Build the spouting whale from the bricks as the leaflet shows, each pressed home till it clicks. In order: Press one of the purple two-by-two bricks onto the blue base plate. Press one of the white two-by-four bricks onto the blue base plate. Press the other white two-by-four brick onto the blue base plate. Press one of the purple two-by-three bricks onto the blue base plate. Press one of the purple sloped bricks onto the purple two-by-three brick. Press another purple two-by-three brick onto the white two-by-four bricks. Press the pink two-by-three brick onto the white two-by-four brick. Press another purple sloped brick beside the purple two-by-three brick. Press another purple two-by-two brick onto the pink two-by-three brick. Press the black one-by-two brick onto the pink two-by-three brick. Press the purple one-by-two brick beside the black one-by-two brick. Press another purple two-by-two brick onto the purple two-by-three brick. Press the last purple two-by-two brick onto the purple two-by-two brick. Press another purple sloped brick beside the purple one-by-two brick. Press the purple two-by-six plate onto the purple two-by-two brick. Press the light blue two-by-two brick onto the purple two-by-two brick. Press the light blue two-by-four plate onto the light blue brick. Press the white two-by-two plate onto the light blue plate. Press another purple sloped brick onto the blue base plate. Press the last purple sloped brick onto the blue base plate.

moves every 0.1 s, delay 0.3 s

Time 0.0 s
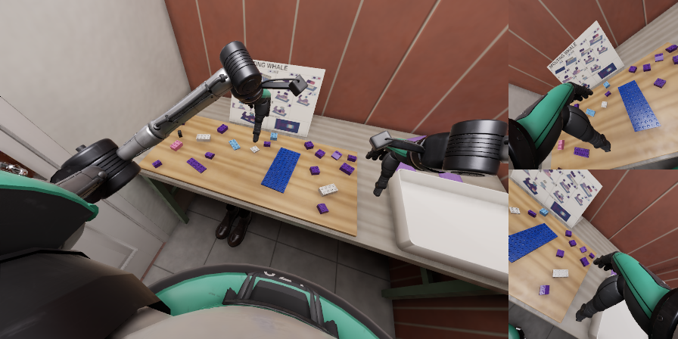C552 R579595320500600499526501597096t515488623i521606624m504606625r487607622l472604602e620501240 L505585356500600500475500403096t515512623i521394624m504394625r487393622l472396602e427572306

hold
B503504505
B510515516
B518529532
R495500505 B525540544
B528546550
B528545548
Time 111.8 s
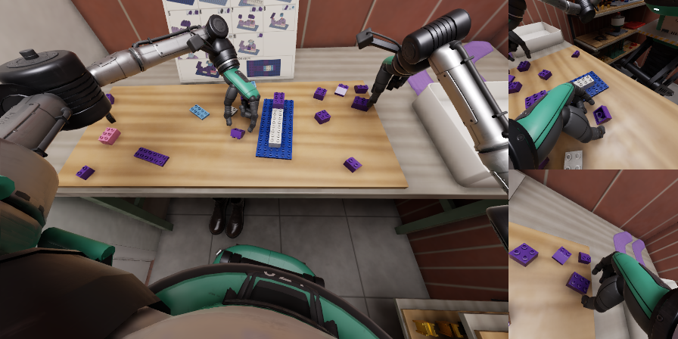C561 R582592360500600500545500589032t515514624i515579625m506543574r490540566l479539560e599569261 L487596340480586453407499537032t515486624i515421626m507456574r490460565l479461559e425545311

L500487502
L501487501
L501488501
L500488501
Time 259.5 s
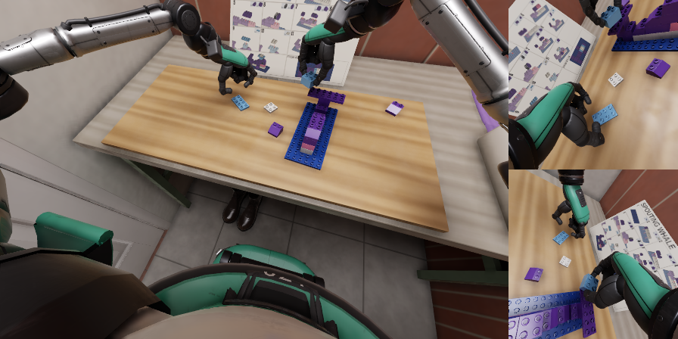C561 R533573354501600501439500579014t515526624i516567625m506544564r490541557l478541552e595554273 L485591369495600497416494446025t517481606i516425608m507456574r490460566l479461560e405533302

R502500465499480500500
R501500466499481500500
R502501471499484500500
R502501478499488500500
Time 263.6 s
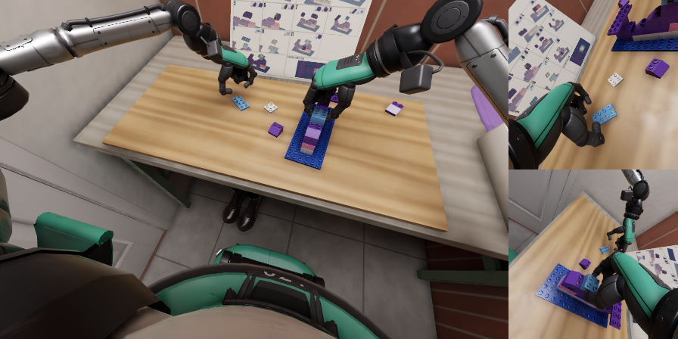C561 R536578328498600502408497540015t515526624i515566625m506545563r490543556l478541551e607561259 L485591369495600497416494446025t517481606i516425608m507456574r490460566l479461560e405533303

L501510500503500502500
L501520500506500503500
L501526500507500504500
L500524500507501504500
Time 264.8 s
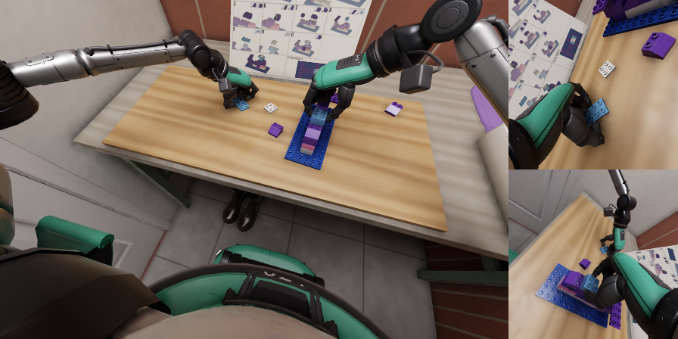C561 R536578328498600502408498540015t515526624i515566625m506545563r490543556l478541551e607561259 L485604370489599507416495446025t517481606i517426607m507456574r490460566l479461560e406536303

Lt500495500i500504501
L499503500
Li500504501
Lt500498500i500504501
Lt501498500i501504501
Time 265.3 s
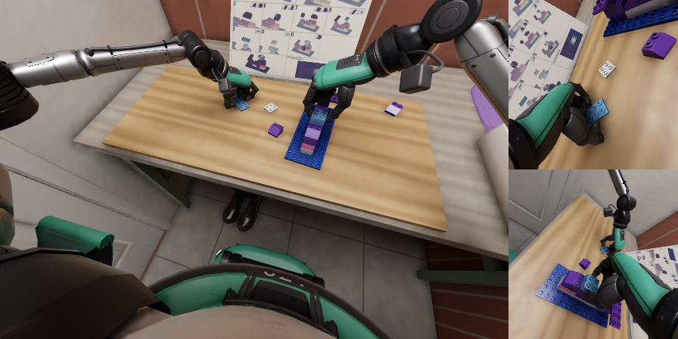C561 R536578328498600502408498540015t515526624i515566625m506545563r490543556l478541551e607561259 L485604370490599507416495446021t517478606i517427607m507456574r490460566l479461560e406536303

Lt501498500i501504501
Lt501498500i501505501
Lt500498500
Lt500501500i500501500
Lt500498499i500503499m500500498r500500498l500500499
L498504499m500500497r500500497l500500497
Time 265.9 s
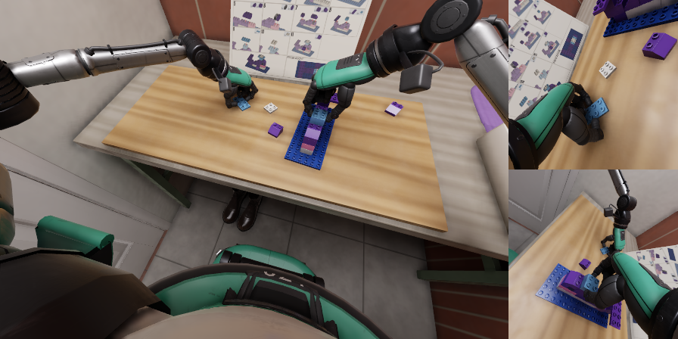C561 R536578328498600502408498540015t515526624i515566625m506545563r490543556l478541551e607561259 L485603370490599507416495446016t517474606i517431607m507456574r490460566l479461560e406536303

Lt500497499i500504499m500500497r500500497
Lm500500497r500500497l501499498
Lm500500497r500499498l501499498
Lt500497499i501505499m500500497r500499498
Lt500496499m500500497r500499498l500499498
Rt501519495i503482495 Li501506499r499499498
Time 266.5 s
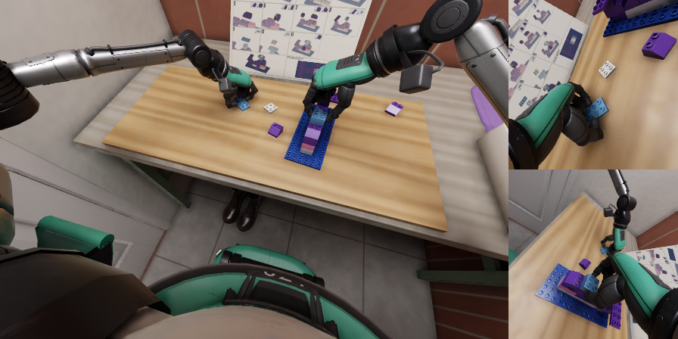C561 R536578328498600502408498540015t515526624i515566625m506545563r490543556l478541551e607561259 L485604370489599507416495446015t517474606i517431607m507456570r490459562l479460556e406536303

R501503500t500507499i501494499 L498500499t500495498i501507498m500499498r499499498l500500498
Rt500499500i500501500 L498497499
R501502500t500499500i500501500 L499492500t500493498i501508498m500500497r500499497l500499498
R501501500t500498500i500501500 L501486500t501492498m500500497l500499498
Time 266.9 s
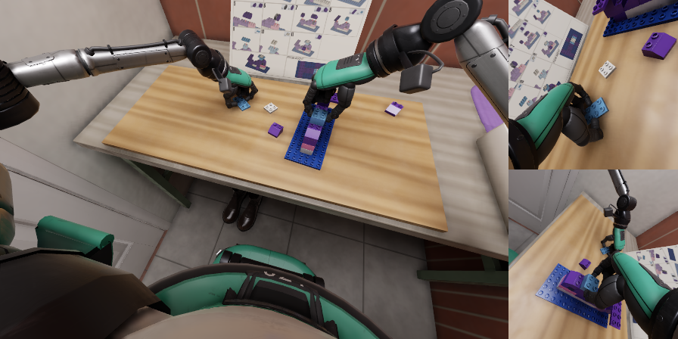C561 R536578328498600501408498540016t515525624i515567625m506545563r490543556l478541551e607561259 L485604370489599507416495446015t517474606i517431607m507456567r490458559l479459554e406536303

R500498500t500498500i500501500 L504480497500503500500
R500496499t500494500i500505500m500499502r500499501l500499501 L509475492499507500500t501493498i501506498
R500492499t500491500i500511500m500499505r500499502l500499504 L518473485498513500500t500496498i501504498r500499499
R501487500i500509500m500500506r500498506l500499503 L527472479498517499500i501503499
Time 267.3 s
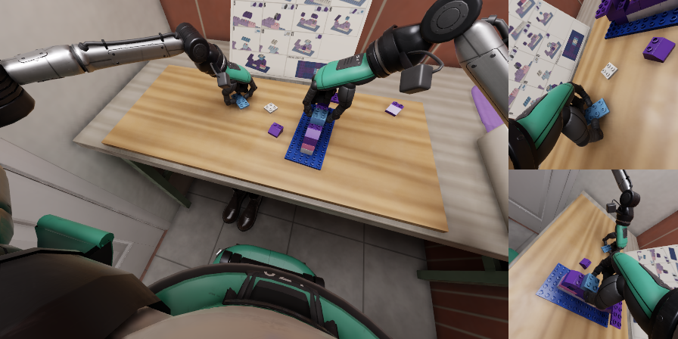C561 R536579328498600501408498540019t515523624i515569625m506545563r490543556l478541551e607561258 L485600369489599507416494447015t517474607i517432608m507455564r490457557l478458552e405535302

R505478502501501500500m500500506r500499504l501499506 L532475474498518499500m500500501r500500501l501500501e510492507
R512473504503503499500m500500505r500499507e506485502 L534478473498519499500i500503499r500501501e514492509
R526484509507505496500m500499504r500499505l501499504 L535481472497519500500t500497499
R539502514510508495500m500499503r500499503 L535482472497519500500t500496499i500504499m500500501
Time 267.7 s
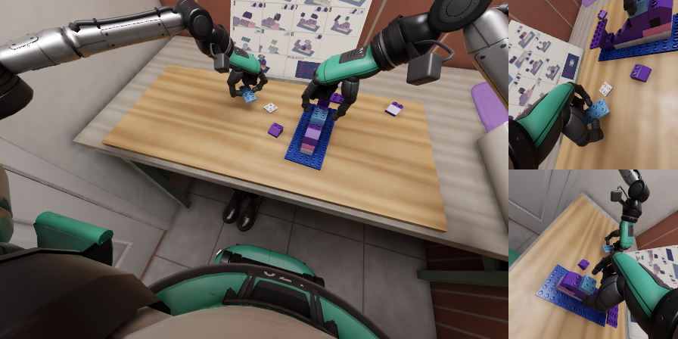C561 R536575328498600501408498540032t515515624i515579625m506545568r490541560l478540555e607560259 L494588363491599507407494464015t517474606i518432607m507455563r490457556l478458551e407533304

R545513516510509494500r500500501 L536483472497518500500t500497499
R546515516511509493500 L536483472497518500500
R545514517511508492500 L536484472497519500500e526495511
R544515516511508492500 L535484471498519500500e529494511
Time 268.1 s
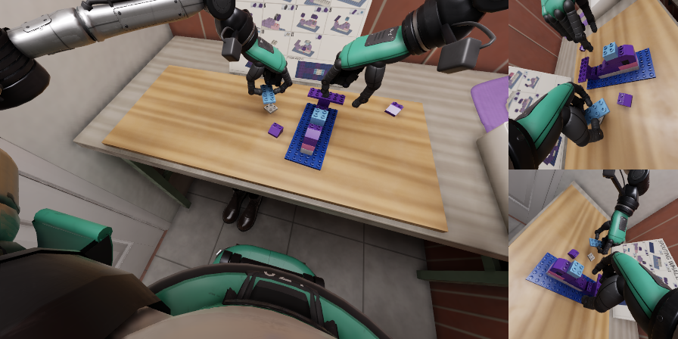C561 R551572334505599513413498549032t515514624i515579625m506543574r490540565l479539559e612556254 L510580350493600505400494494015t517474606i517432608m507455565r490458557l479458552e416530309

R545514517510509492500 L536485471498519500500e531496510
R545515516510509492500 L535488472497518500500e533498509
R545515517510509492500 L530494477497515500500
R544515517510509491500 L522500482498511500500
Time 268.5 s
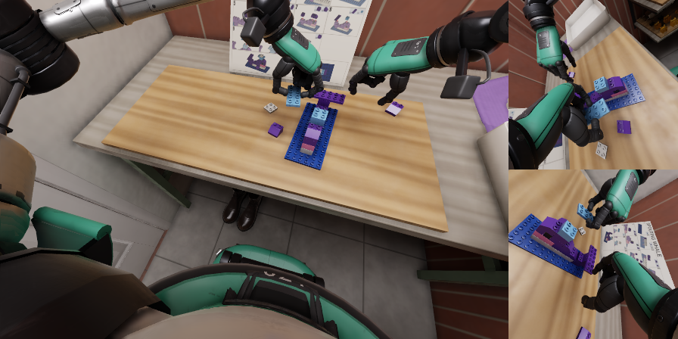C561 R570577342518595526419499559032t515514624i515579625m506543574r490540566l479539559e617556246 L525573338494600504402494521015t517474606i517432608m507455565r490458557l479458552e428528314

R543515517509509490500 L513505489499507500500
R541516516509508490500 L505507495
R532518512507507492500 L501506499
R521518508506505494500 L499504500
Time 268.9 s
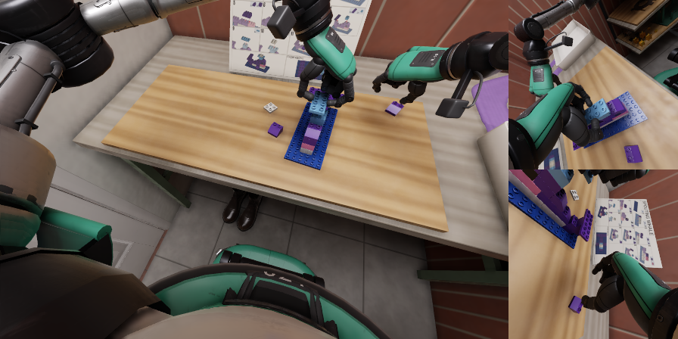C561 R589583349533587535428500569032t515514624i515579625m506543574r490540566l479539559e619557241 L535572330495600502408494538015t517474606i517432608m507455565r490458557l479458552e438528316

R510515504 L499503500
R504510502501501499500
R501505500 L500501500
R500502500
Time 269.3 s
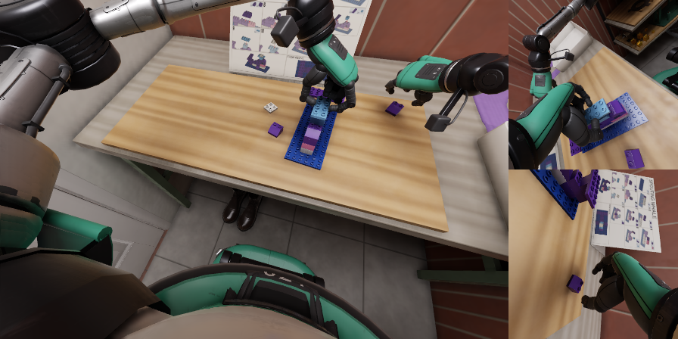C561 R599590354543581540433500574032t515514624i515579625m506543574r490540566l479539559e619559238 L535574330495600502408494538015t517474606i517432608m507455565r490458557l479458552e438530316

hold
L500500500
hold
hold
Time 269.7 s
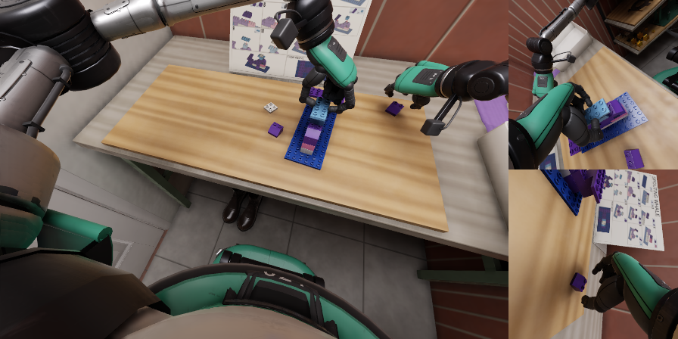C561 R600592354543581539433500574032t515514624i515579625m506543574r490540566l479539559e619560238 L535575330495600502408494538015t517474606i517432608m507455565r490458557l479458552e438530316

L501501499500501500500
L501502498500501499500
L501503499499501499500
L500503500
L500503500
L500503499
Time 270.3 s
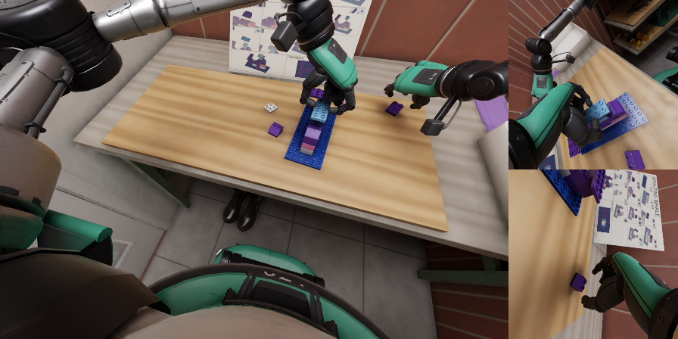C561 R599592354543581539433500574032t515514624i515579625m506543574r490540566l479539559e619560238 L536575330495600502408495539015t517474606i517432608m507455565r490458557l479458552e438530316

L500503499
L500503500t501496499
L500503500t501495499i501505498
Lt501494499m500500499r500500499l500500499
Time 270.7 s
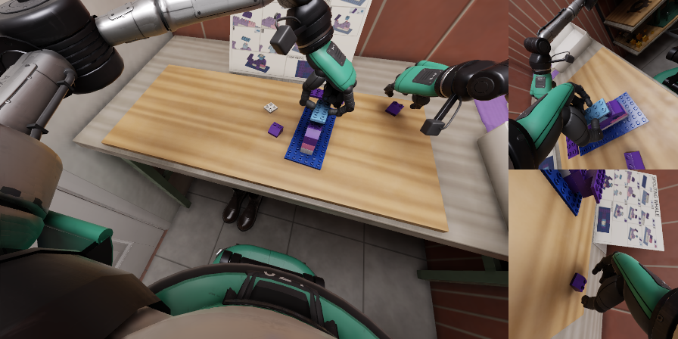C561 R599592354543581539433500574032t515514624i515579625m506543574r490540566l479539559e619560238 L536577330496600501408496540016t517474606i517432608m507455565r490458557l479458552e438531316

Lt501493498i501506497
Li501507498m500500498r500499499
Lt501492497i501507497
Lt501492498
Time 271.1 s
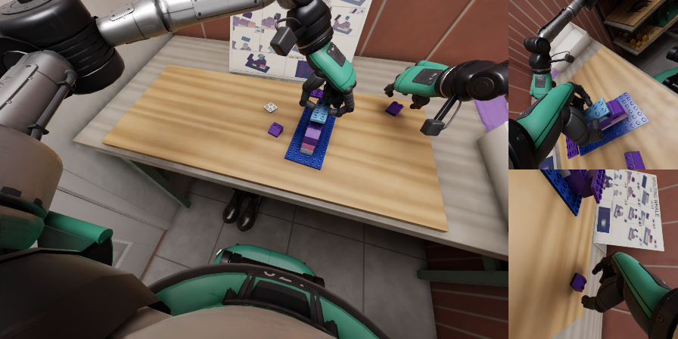C561 R599592354543581539433500574032t515514624i515579625m506543574r490540566l479539559e619560238 L536577330496600501408496540016t517474606i517432607m507455564r490458557l479458552e438531316

Lt501494498i501506498
L500501500t500498500i500502500
L500500500t500501500i500499500
Lt500502500
L500499500t500503500i500498500
L499494500500500498500i500498500
L498490500499499496500m500500501r500500501
L498492500499499496500m500501505r500500503l500501504
Lm500502507r500502505l500501503
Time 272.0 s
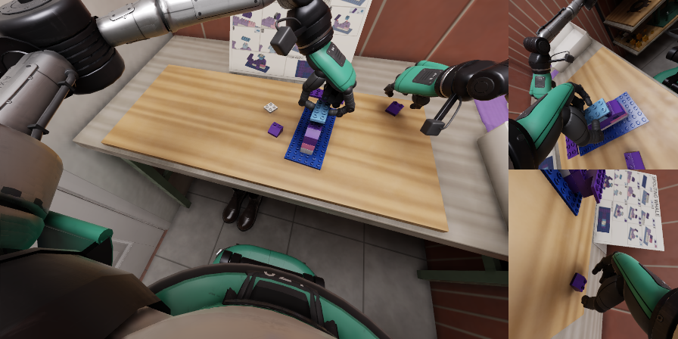C561 R599592354543581539433500574032t515514624i515579625m506543574r490540566l479539559e619560238 L536576330496600501408496540019t517477606i517430607m507455563r490457556l478458551e438531316

Li500499500m500501507r500501503l500502505
Lm500500506r500503504l501501504
Lr500501504l501501504
Lm500499503r500502503
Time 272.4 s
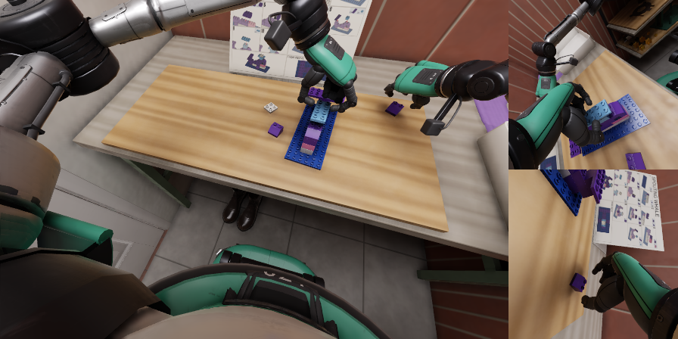C561 R599592354543581539433500574032t515514624i515579625m506543574r490540566l479539559e619560238 L536574330500600500408500539019t517478606i517429607m507457570r490458561l478460555e436532316

Lt500494500i500505500r500500503l500500502
Lt500489500i501511500l500500501
Lt500489500i501511500
Li500505500
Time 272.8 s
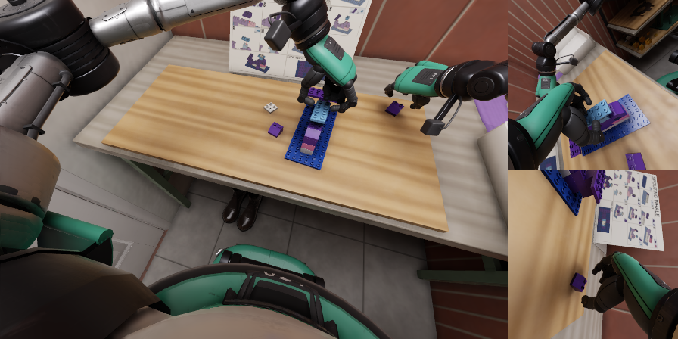C561 R599592354543581539433500574032t515514624i515579625m506543574r490540566l479539559e619560238 L536574330500600500408500539018t517476606i517430607m507456574r490460565l479461559e436532316

Lt500499500i500501500
Lt500505499i500502499m500500499r500500499l500500499
Lt500504500i500502500m499500500r499500500l501500500
Lt500498500l501500500
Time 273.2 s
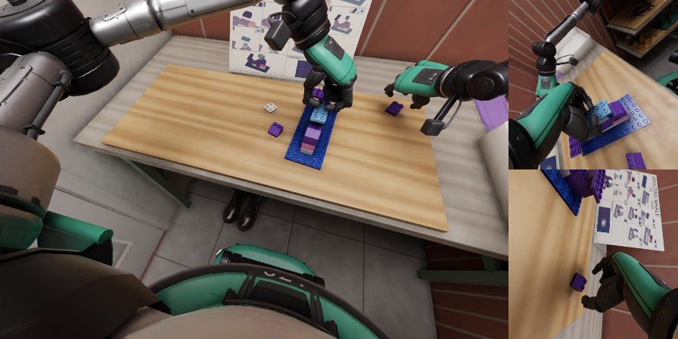C561 R599592354543581539433500574032t515514624i515579625m506543574r490540566l479539559e619560238 L536574330500600500408500539003t517466607i518439608m507456574r490460566l479461560e436532316

hold
hold
Lt501499499i501503499m500500499r500500499l500500499
Lt500499500i500501500m500500501r501500500l499500500
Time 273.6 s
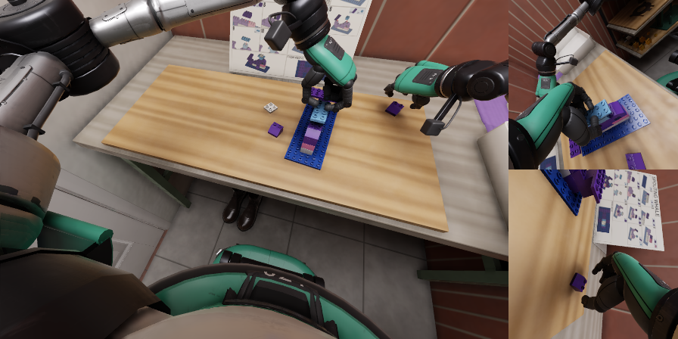C561 R599592354543581539433500574032t515514624i515579625m506543574r490540566l479539559e619560238 L536574330500600500408500539003t517467606i518440608m506456574r490460566l479461560e436532316

Lt500499499i500502499m501500500l500500499
Lt500496498i500504498m500500498r500499498l501500498
Lt500501500i500501500m500500501r499500500l501500500
Lt500501501i500498501m500500501r500500501l500500501
L500502500501500502500
L500504500502500504500t500500501
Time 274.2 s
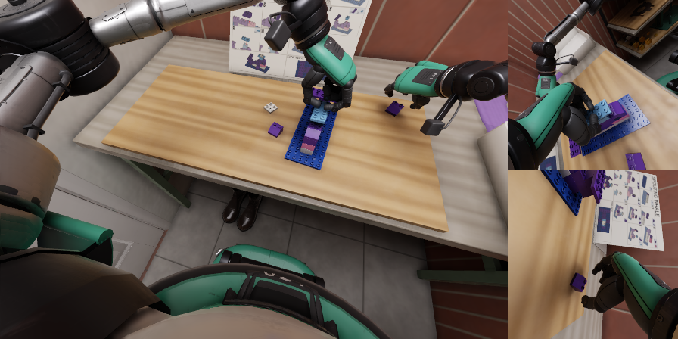C561 R599592354543581539433500574032t515514624i515579625m506543574r490540566l479539559e619560238 L536574330500600500408500539000t518464605i519443607m506456573r490460565l479461558e436532316

L501507499502500505500
L500511499502500504500i499499501
L500512500i499499502e502500500
L499510500499500499500e498502500
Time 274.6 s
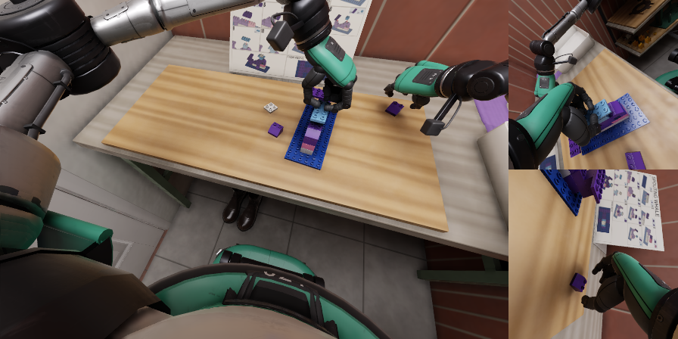C561 R599592354543581539433500574032t515514624i515579625m506543574r490540566l479539559e619560238 L536575330497600502408496539001t518465606i519442606m506456574r490460566l479461559e438531316

L498509500497500496500t500499500i499499502
L498509501495501491500t500496499i500501501m500500497r500500498l500500498
L498509501496501491500t501494498i501504500r500500497l501500497
L498509501498500495500t501495499m500500497
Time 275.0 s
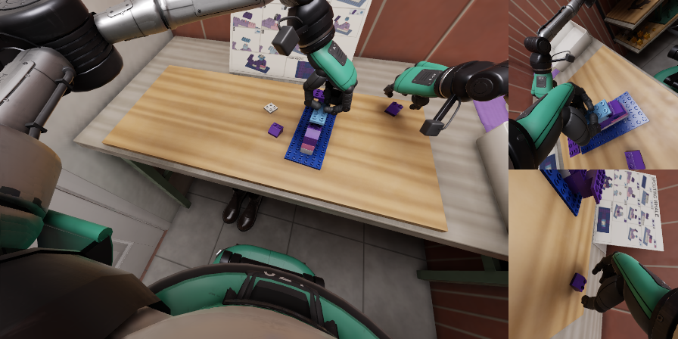C561 R599592354543581539433500574032t515514624i515579625m506543574r490540566l479539559e619560239 L536576330497600502408496538000t518464605i519443605m507456574r490460566l479461559e437531316

L499506499499500500500m500500497r500500497l501499497
L499502499501500504500t500501502i500501501m500500497r500500497
L499499498502501506500t500503502i500500501m500500497r500500497l500500498
L499498498502501505500i499499501m500500497r500500497l500500498
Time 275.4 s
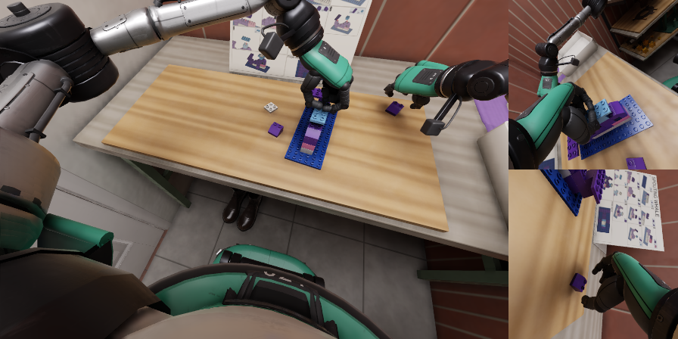C561 R599592354543581539433500574032t515514624i515579625m506543574r490540566l479539559e619560238 L536576330507600498408507538000t518458602i520445605m507456571r490460563l479461556e434534315

L499497499t500503502i499498502r499499498l500499499
Lt500504502i499496502m500500504r500500503l500502503
Lt499504502i499496502r500500503
hold
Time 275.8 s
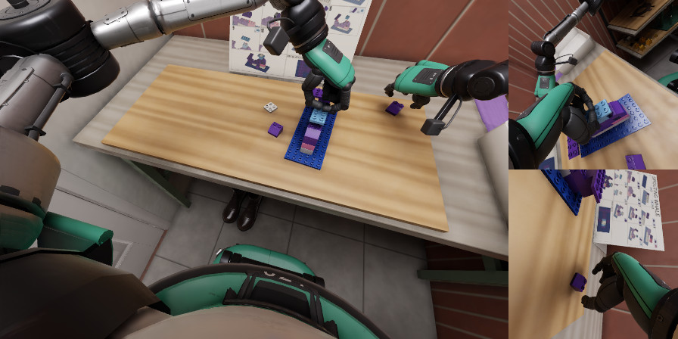C561 R599592354543581539433500574032t515514624i515579625m506543574r490540566l479539559e619560238 L536576330500600500408501539000t518460604i519445606m507456567r491460560l479460554e436532315

Lm500500502r500500502l501500502
Lm500500502
Li500501500m500500502r500500502
L500496500t500506501i499495499m499500502r500500502l500499501
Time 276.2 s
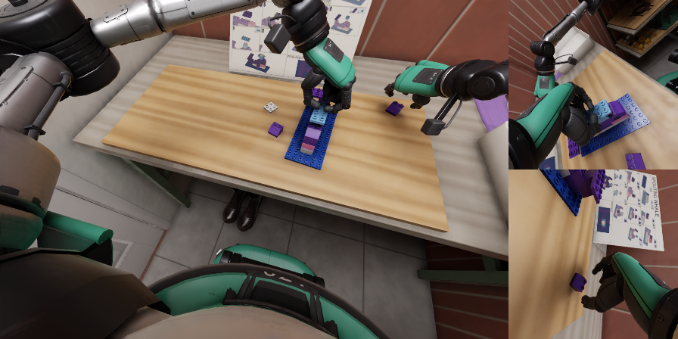C561 R599592354543581539433500574032t515514624i515579625m506543574r490540566l479539559e619560238 L536575330500600500408500539001t517465606i518441608m507457572r490460563l479462557e436532316

L500491500t500510501i499488499
L496485505500501500500t499515500i498484499m500500501
L489482514500505501500t499510500i499490500l500500501
L480490525501509501500t499506499
L474506533501513502500e503502500
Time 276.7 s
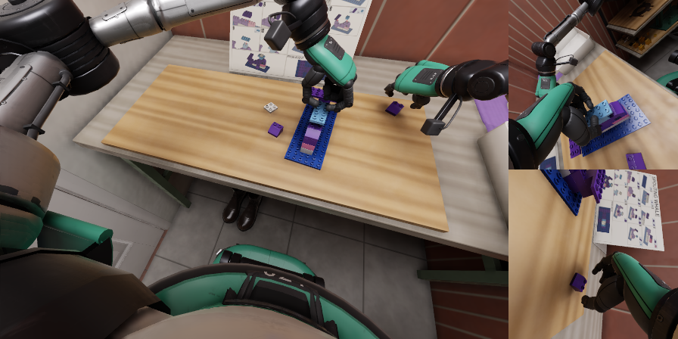C561 R599592354543581539433500574032t515514624i515579625m506543574r490540566l479539559e619560238 L536574330500600500408500539009t517470607i518435607m506457574r491460565l479461559e436531316

L470521538500516502500e508506501
L470526539501517502500
L471528538501516502500
L471527538502516502500
